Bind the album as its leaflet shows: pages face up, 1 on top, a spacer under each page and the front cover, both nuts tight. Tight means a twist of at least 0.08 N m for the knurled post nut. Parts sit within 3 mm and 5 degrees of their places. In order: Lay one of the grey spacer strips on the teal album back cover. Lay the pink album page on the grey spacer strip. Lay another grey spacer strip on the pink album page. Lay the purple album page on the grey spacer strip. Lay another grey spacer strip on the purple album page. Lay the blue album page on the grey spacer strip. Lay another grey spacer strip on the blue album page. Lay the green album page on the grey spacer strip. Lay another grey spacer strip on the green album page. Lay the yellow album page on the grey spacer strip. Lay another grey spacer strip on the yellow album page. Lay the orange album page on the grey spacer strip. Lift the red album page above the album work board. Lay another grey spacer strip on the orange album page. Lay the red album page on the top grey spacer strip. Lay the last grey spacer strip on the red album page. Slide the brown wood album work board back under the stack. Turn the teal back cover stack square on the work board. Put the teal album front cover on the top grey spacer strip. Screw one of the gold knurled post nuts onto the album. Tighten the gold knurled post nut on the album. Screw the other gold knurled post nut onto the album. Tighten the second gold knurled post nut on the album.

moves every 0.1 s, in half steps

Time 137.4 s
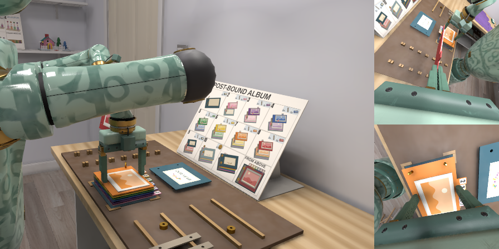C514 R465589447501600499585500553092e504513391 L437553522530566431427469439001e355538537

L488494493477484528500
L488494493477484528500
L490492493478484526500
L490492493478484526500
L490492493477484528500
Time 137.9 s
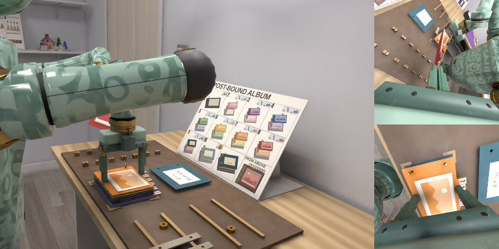C514 R465589447501600499585500553092e504513391 L434551520525557422449440439001e355538537

L489492494477484528500
L489492494478486526500
L489490494480484527500
L489490494478484529500
L489490494477484528500
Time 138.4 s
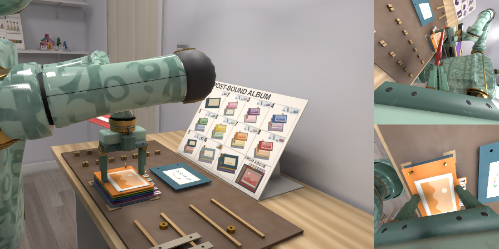C514 R465589447501600499585500553092e504513391 L432549519524548416473420447001e354539536

L490492493478484526500
L492492494478484526500
L491492496477484528500
L491490496478484526500
L491490496478484526500
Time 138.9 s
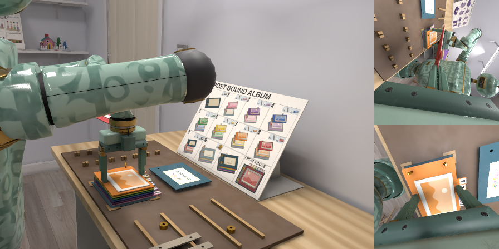C514 R465589447501600499585500553092e504513391 L430547518526536410503407463001e351539536

L491490496478484526500
L492492494477484528500
L494492495478486526500
L494492495482488521500
L495494496490492513500
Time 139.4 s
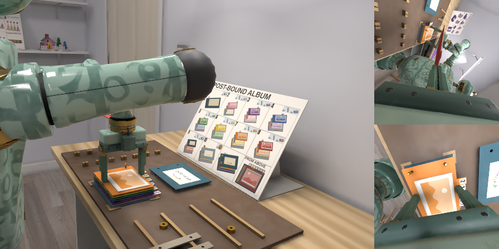C514 R465589447501600499585500553092e504513391 L428545517532524408530406485001e346537535

hold
hold
L500500500
R501496498500498500500
R506484489500492500500
R512476477502484501500
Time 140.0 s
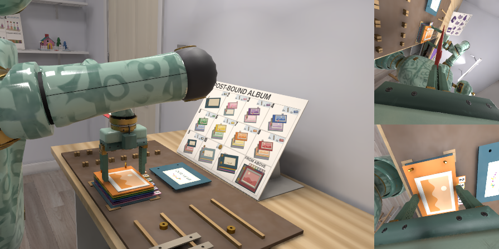C514 R466587446501600499582500557092e504512390 L428545517532524409531406486001e345537534

R519480464502474501500
R524492455500468500460
R527498450498464499460
R530498450500464500460
R529498452500464500500
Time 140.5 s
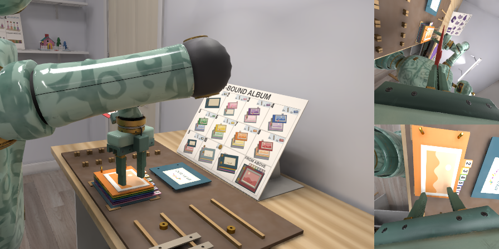C514 R472585435501600500563499577050e508508376 L428545517532524409531406486001e345537534

R528500449498464499500
R528500449498462499500
R527498450500464500500
R527498450500464500500
R528500449498464499500
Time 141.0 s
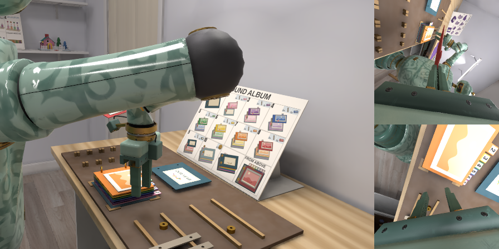C514 R481585420501600501530499595041e510506360 L428545517532524409531406486001e345537534

R530498450498464499500
R529498452499464502500
R530498450499462502500
R528500449498462499500
R527498450498464499500
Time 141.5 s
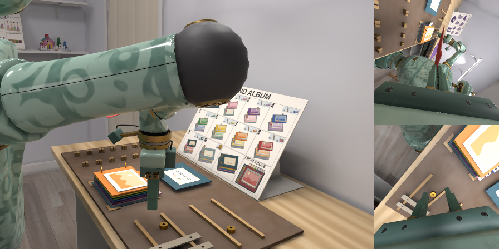C514 R488585408500600501499499600041e508505342 L428545517532524409531406486001e345537534

R529498452498464499500
R529498452500464500500
R527498450500464500500
R528498449498462499500e480520437
R527500450498462499500e479528442
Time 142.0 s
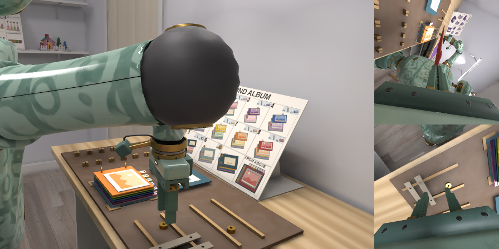C514 R497585394500600501462499592041e503507326 L428545517532524409531406486001e345537534

R525500456498468499500e481528448
R522498461498472499500
R512498477498484499500
R503500492
hold
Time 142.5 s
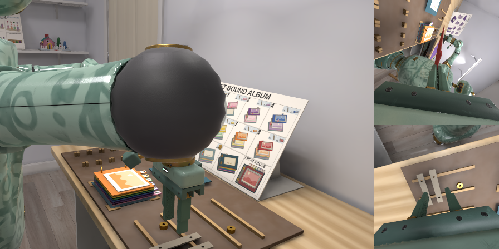C514 R501585388500600500447500585041e499511317 L428545517532525409531406486001e345537534

R498500499500500500500
hold
R500498500
R500502500500500500483
R502518501
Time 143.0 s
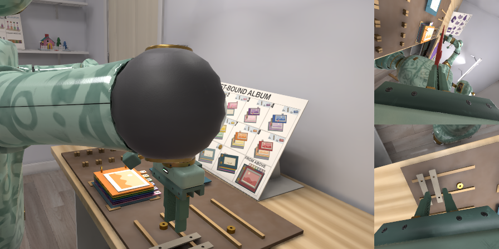C514 R501585387500600500447500585023e499512317 L428545517532524409531406486001e345537534

R504534501
R506538502498500499500e510524510
R504534501
R502530501
R500522500500498500500
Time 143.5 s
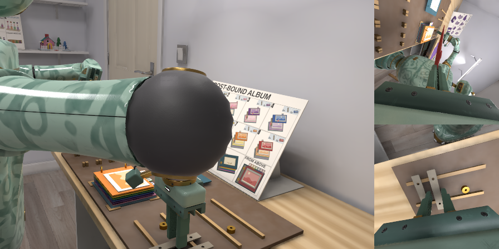C514 R502595388500600500447501585024e501516319 L428545517532525409531406486001e345537535

R498512499
hold
hold
R500498500500502500476
hold
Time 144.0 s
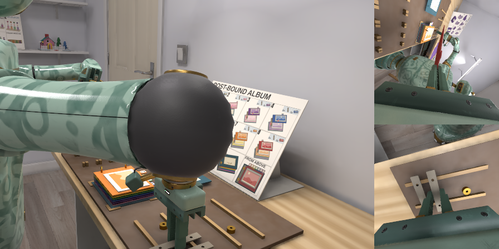C514 R502596388500600499447501585017e501517319 L428545517532525409531406486001e345537535

R498500499500500500500
hold
hold
R500498500
R500494500
R495476506
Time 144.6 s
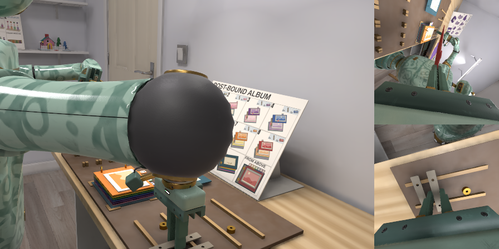C514 R502595388500600499447501585017e501516319 L428545517532525409531406486001e345537535

R487460518
R471466546
R455480574
R444488588
R441490591
